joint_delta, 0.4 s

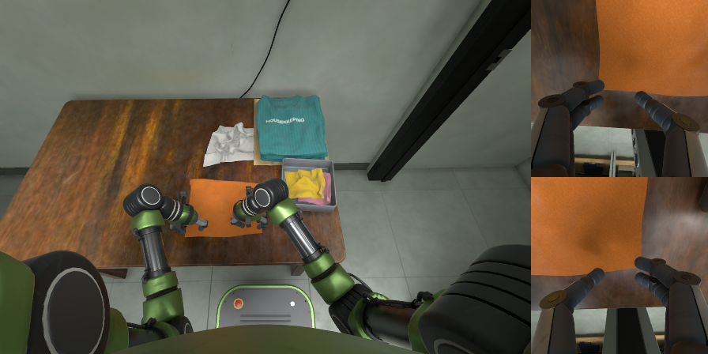R joints -34 -2 105 34 -83 121, 374 52 52, 0 -2 -100, 9 -100 2, 40, tips 0 -29 145, 12 28 146, -12 28 147. L joints 19 -13 116 40 -112 83, 360 252 53, 0 1 -100, 0 -100 -1, 40, tips 0 29 146, 12 -28 146, -12 -28 147. Torso joints 621. Base. Head 0 60. Camera 98 1 859, 50 0 -87, 0 -100 0

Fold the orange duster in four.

R498499490502507491501t500500500i500500500m500500500 L499501488497512499501t500501499i500499500m500499500 B500500500 E501500
